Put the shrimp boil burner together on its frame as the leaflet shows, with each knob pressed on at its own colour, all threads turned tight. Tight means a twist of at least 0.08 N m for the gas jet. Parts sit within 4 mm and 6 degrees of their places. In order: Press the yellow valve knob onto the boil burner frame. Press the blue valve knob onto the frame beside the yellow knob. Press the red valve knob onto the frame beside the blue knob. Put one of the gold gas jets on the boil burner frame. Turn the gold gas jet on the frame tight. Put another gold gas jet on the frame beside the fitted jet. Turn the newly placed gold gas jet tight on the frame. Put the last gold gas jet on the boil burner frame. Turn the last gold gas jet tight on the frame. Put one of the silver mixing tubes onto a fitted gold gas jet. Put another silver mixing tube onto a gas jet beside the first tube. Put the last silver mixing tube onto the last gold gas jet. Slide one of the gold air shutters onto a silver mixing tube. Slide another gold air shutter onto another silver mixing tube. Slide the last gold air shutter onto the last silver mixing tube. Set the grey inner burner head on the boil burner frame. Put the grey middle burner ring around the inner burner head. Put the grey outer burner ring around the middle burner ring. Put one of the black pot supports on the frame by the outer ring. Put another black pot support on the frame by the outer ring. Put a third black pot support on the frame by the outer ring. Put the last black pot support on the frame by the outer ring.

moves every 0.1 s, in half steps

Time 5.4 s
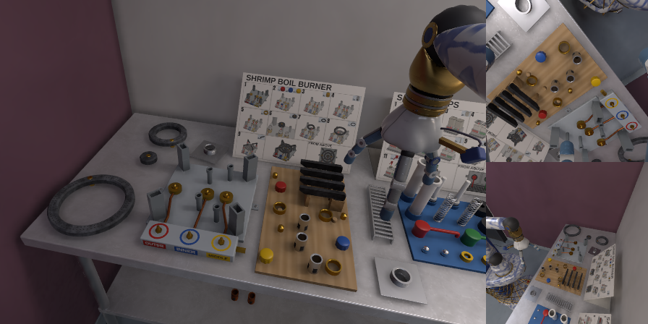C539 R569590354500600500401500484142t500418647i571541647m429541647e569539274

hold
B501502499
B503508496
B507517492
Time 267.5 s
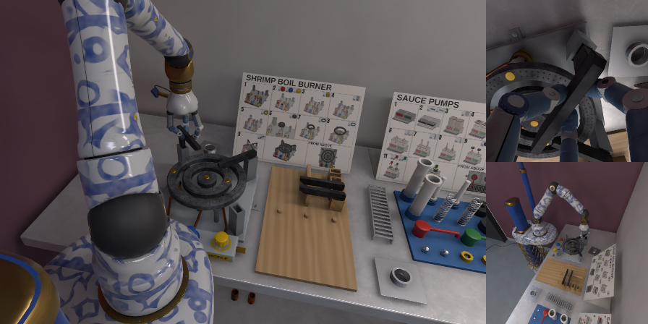C539 R462633446500600503582498558021t500493646i519515647m480515647e446526378

R500508498
R500510498
R500510500
R500506500
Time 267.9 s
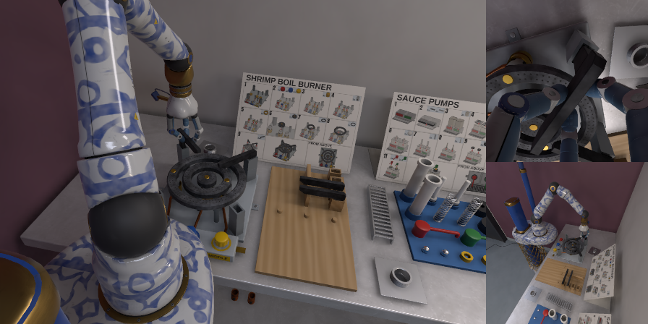C539 R462636446500600503582498557021t500493646i519515647m480515647e446527379

hold
hold
hold
R500504500
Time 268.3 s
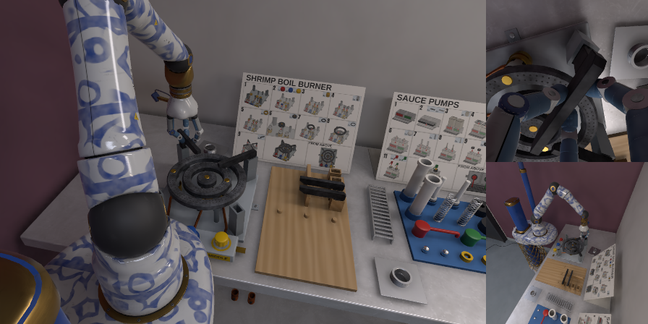C539 R462636446500600503582498557021t500493646i519515647m480515647e446527379

R500514500
R500522500
R500526500
R500526498
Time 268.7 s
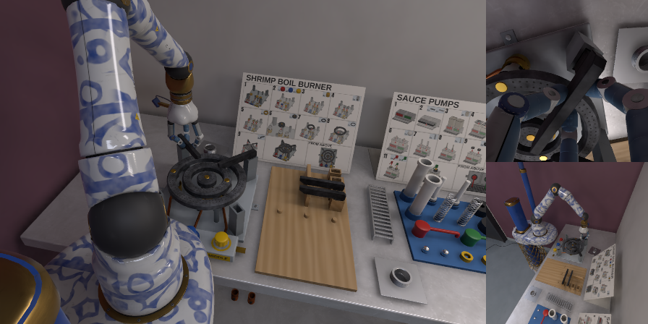C539 R462642446500600503582498557021t500493646i519515647m480515647e445529381

R500526498
R500518498
R500510500
R500504498
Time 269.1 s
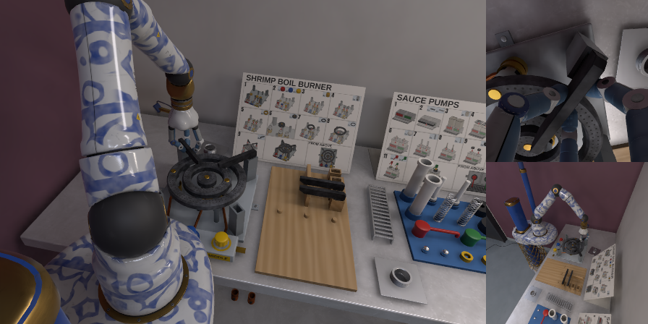C539 R462645446500600503582498557021t500493646i519515647m480515647e445531383

hold
hold
R498502500t500516491i501497500m500497500
Rt500506497i500499500m500499500
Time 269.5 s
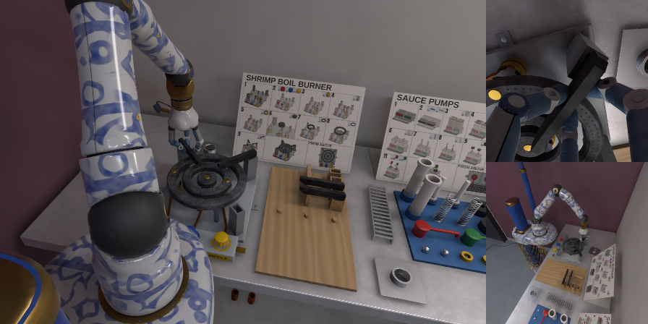C539 R462645446500600503582498557022t500493646i519516647m480515647e445531383

Rt500499500i500499500m499500500
Rt500497501i501498500
Rt500497500i502499500m498499500
Rt500497500i503499500m497500500
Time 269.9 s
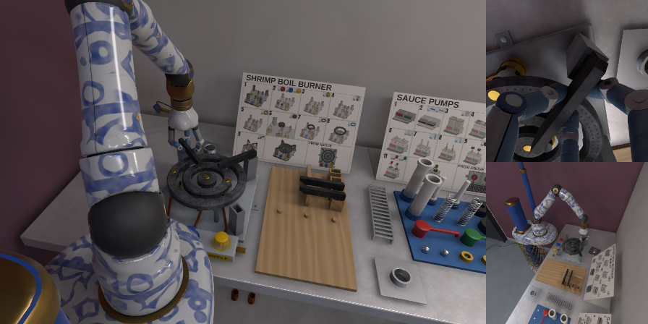C539 R462646446500600503582498557026t500491646i520517647m479517647e445531383

Rt500493500i507501500m494501500
Rt500482500i513502499m487503499
Rt500481500i516503499m484504499
Ri514502499m489502500
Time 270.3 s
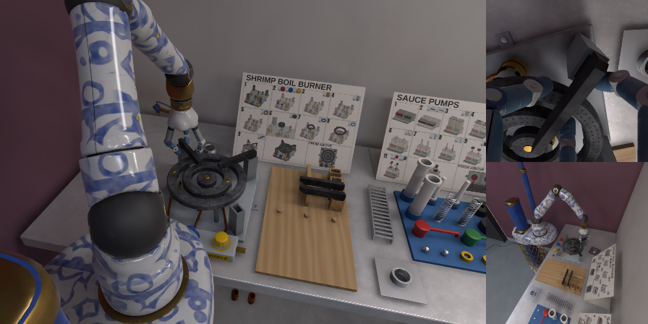C539 R462646446500600503582498557054t500473647i533519646m466520646e445531383

Ri504501500m497500500
Ri497499500m503498500
Ri494498500m505498500
Ri494497500m505498500
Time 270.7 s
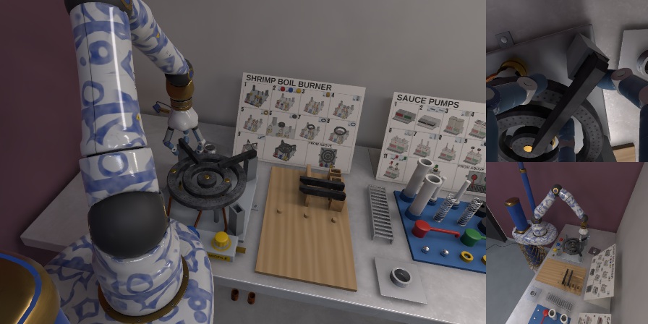C539 R462646446500600503582498557056t500469647i534519646m467519646e445531383

Ri495497500m505498500
hold
Ri497498500
Ri497498500m502498500
R500496498
R502476498i497498500
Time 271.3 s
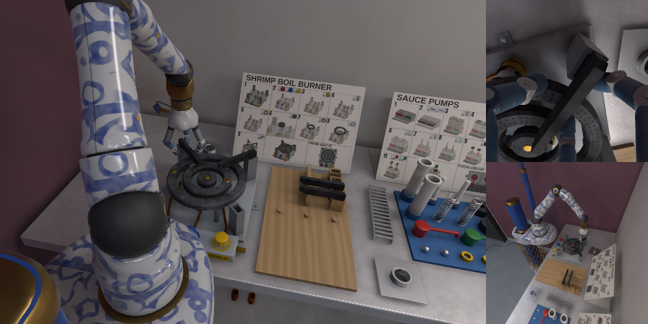C539 R462645446500600503582498557049t500469647i529517647m471517647e445531383

R508454497500502500500i498497500m501498500
R543448491500516500500i498497500e510480479
R585456486500534500500i499499500
R611474484498550502500m501499500
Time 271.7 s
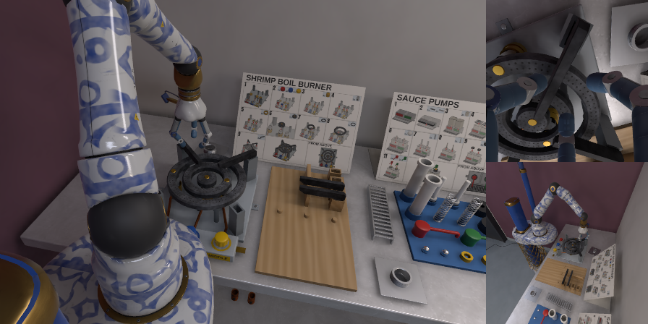C539 R468637445500600503586498551046t500469647i527515647m472516647e448527379

R617488481498560502500i500501500m501500500
R618496479498568502500
R620498478500574500500
R620500478498580500500
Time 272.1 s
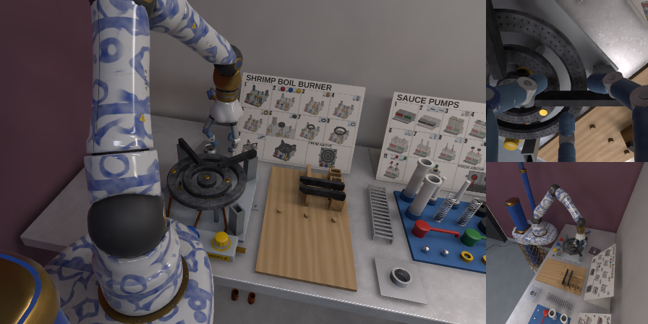C539 R493634441500600502600500507046t500469647i526516647m473516647e456528382

R619500481498582500500
R619500481498586500500
R620500478500588500500
R620500478500586500500e546542537
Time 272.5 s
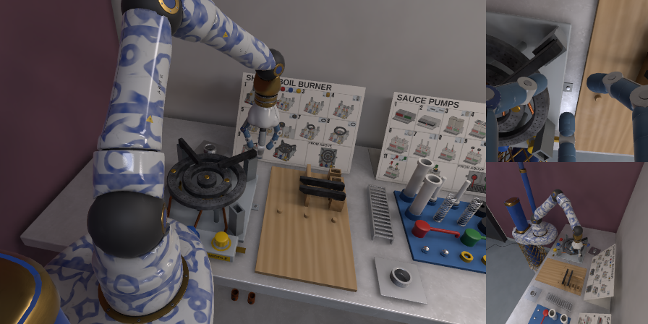C539 R522634436500600501580501440046t500469647i526516647m473516647e466535390

R619500481500584500500
R619500481500582498500
R620500478500578498500
R620504478500572500500
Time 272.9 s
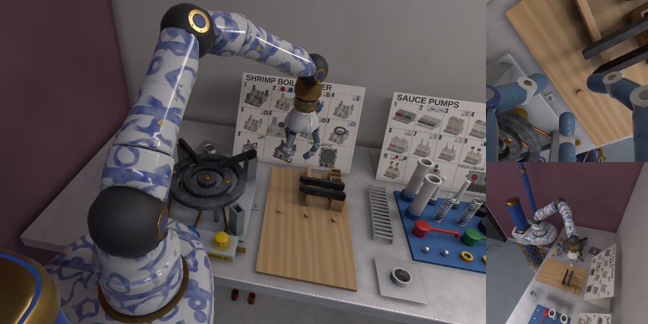C539 R548634431500600500531500405046t500469647i526516647m473516647e479545396

R615514481500566500500
R605536482500556498500
R589556484500546498500
R555558492502528498500
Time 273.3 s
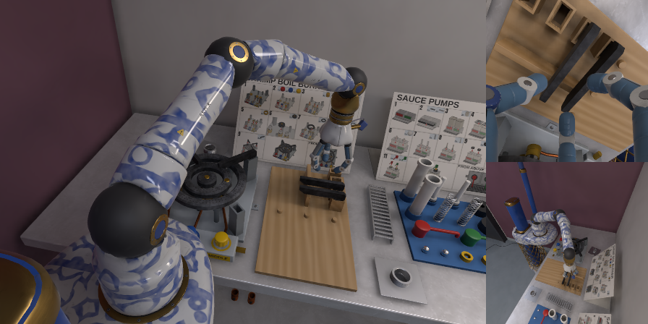C539 R568640428499600499492499400046t500469647i526516647m473516647e498559397

R524550497502512498500
R504528500
hold
R500500502
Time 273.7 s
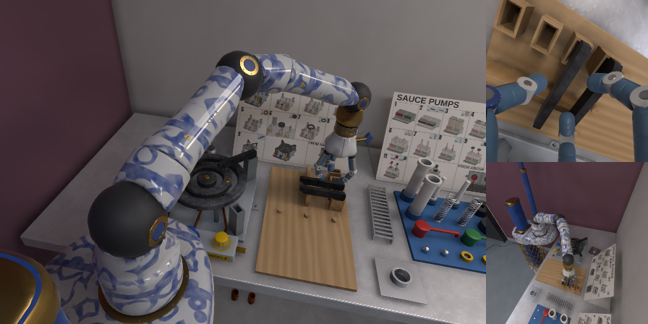C539 R573649427499600499482499402046t500469647i526516647m473516647e501564398

hold
hold
R496508502t500498500i502501500m498501500
R494516505502498498500
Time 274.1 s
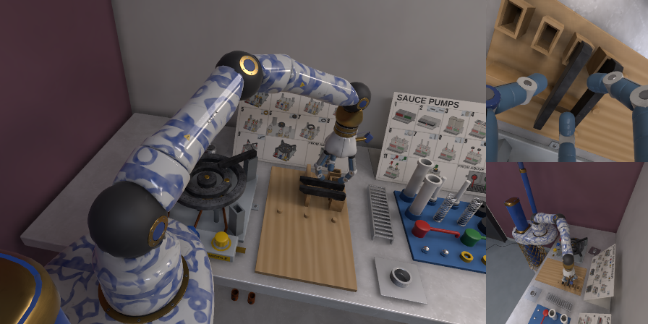C539 R573649427500600500483500402046t500469647i526516647m473516647e501564398

R496522502t500498500
R500522500500498500500
R500524500
R500526500
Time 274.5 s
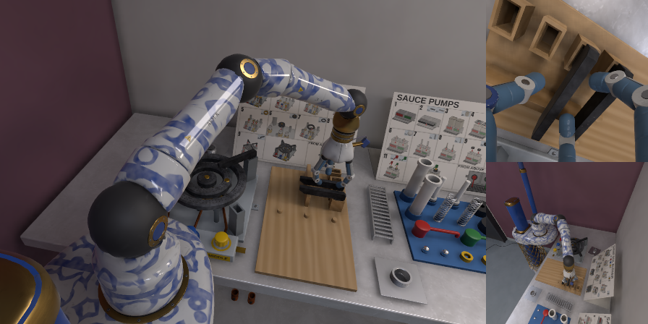C539 R573654428500600500484500401050t500467647i528517647m471517647e501566399

R500522500
R500516500
hold
hold
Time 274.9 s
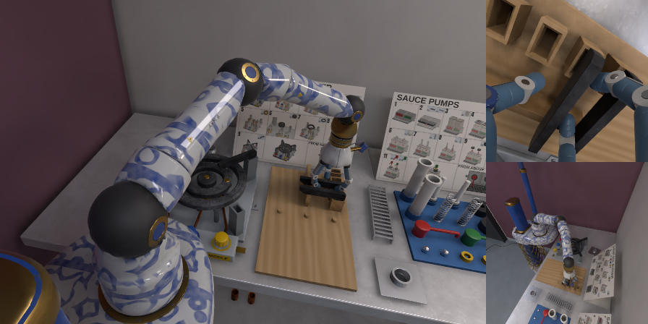C539 R573658428500600500484500401050t500467647i528517647m471517647e501568399

hold
Rt500513502i491495500m509495500
Rt500515501
Rt500517499
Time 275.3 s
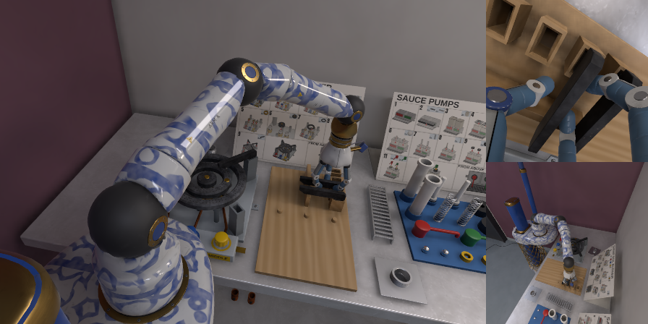C539 R572658428500600500484500401032t500479648i522513647m478513647e501568399

Rt500521494i495496499m506496499
Rt500519494i495495499m506495499
Rt500518493i495494498m507495499
Rt500522490i495493498m506493499
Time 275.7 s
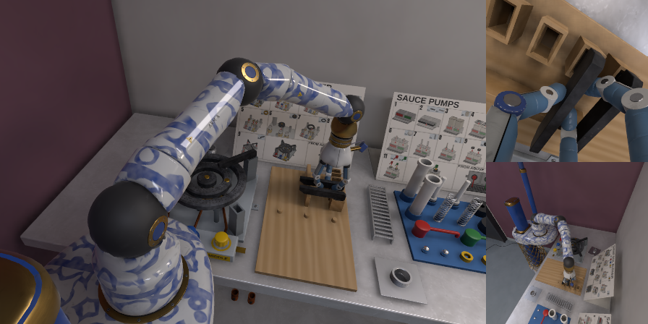C539 R572658428500600500484500401022t500491646i520514647m481514648e501568399

Rt500523488i495490496m506491497
Ri496487495m505487495
Ri496483494m503484494
Ri496481493m501482494
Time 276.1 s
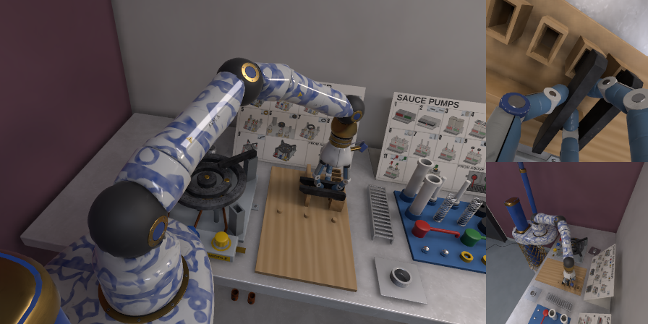C539 R572658428500600500484500401021t500493646i520515647m481515647e501568399

hold
R500498498
R500488498e494500503
R500478500
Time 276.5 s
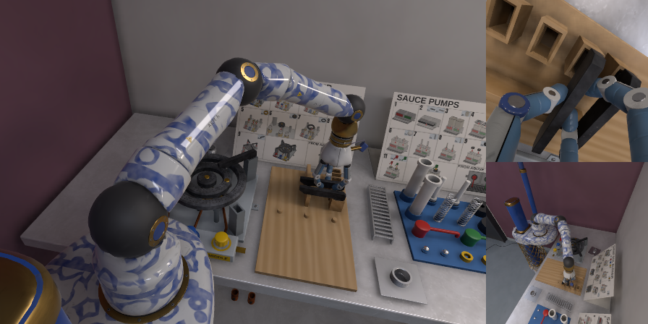C539 R572657428500600500484500401021t500493647i520514646m480515647e501568399

R500464500
R500452498
R500444498
R498442500
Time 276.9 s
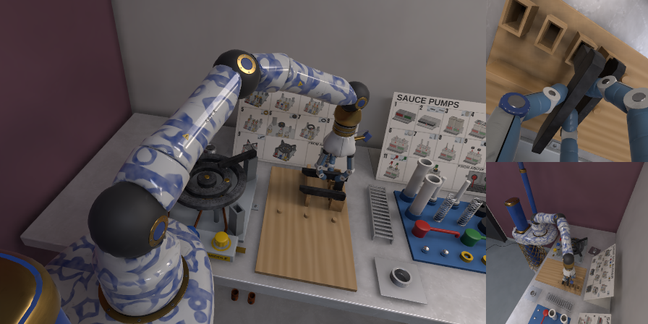C539 R572647428500600500484500401021t500493647i520514646m480515647e500563398

R496438498
R488438497500492500500
R454436489500466500500
R417438481498436500500
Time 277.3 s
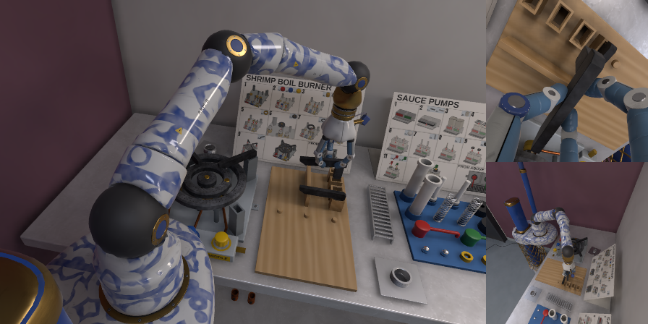C539 R566634426501600501501501400021t500492647i520514646m480514647e495554396

R391456478498414500500
R382478475496402500500e410418470
R382492475496392500500e419426461
R387496477496388502500
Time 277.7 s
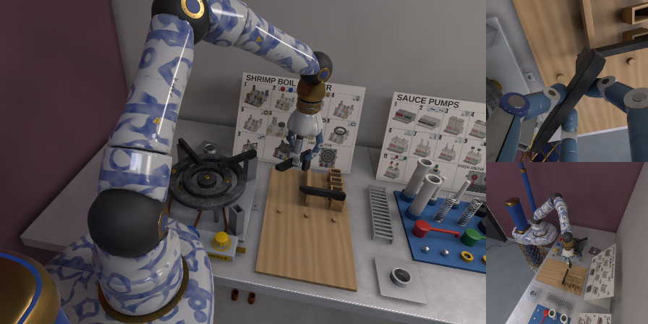C539 R542630421502600500568499426021t500492647i520514646m480514647e476536389

R393498478494390503500
R397498477494390503500
R401500479496388502500
R403498479496388502500
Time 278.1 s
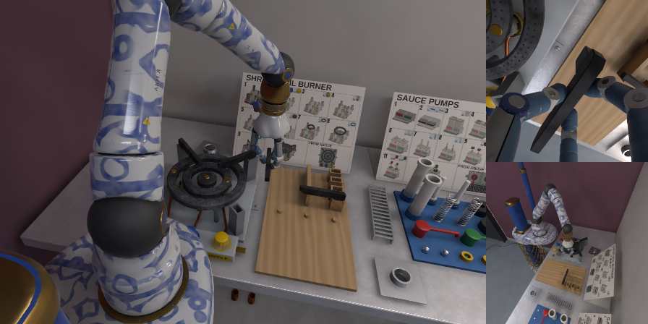C539 R520630416502600499600498499021t500492647i520514646m480514647e467523376

R403498479494390503500
R403498481494390503500
R403498481496390502500
R401498479496390504500
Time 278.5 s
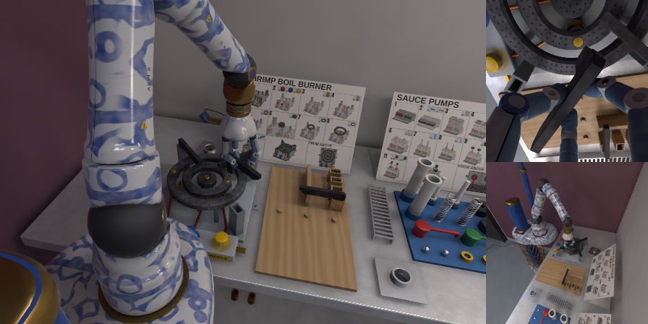C539 R500630412502600498569500572021t500492647i520514646m480514647e463515363

R399498479494392505500
R397498479494392503500
R391498476494392505500
R384498475494394505500
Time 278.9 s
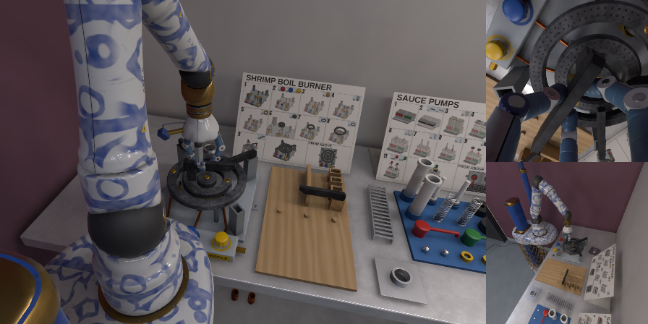C539 R477630407503600496495504600021t500492647i520514646m480514647e461511352

R380500475496402504500
R385504477496418504500
R413510480496444504500
R444516486496468502500
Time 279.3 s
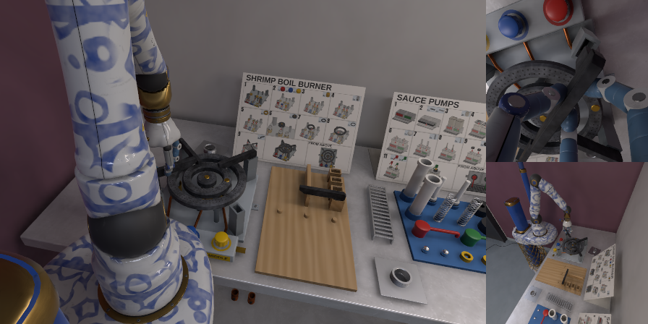C539 R456631402503600496445506583021t500492647i520514646m480514647e458510348

R473510495498488502500
hold
hold
R502498500
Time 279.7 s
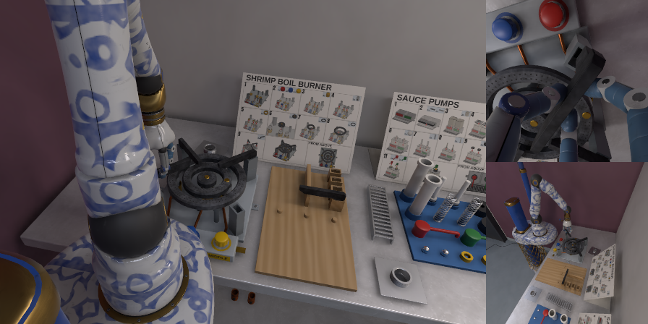C539 R454632402503600495442506582021t500492647i520514646m480514647e457511349

hold
hold
R506500501
R512502503502502500500
R512502503
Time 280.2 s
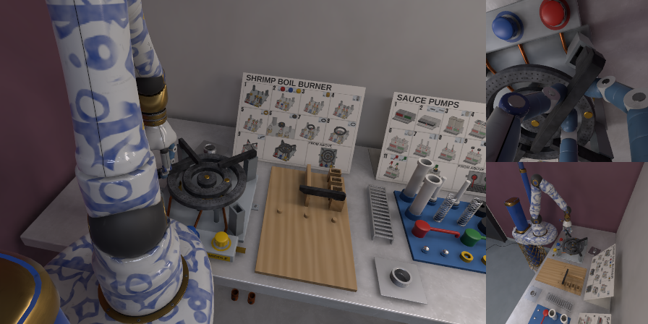C539 R455633402503600496443505582021t500492647i520514646m480514647e457511349

R508504501
R502506502
R500508500
R500510500
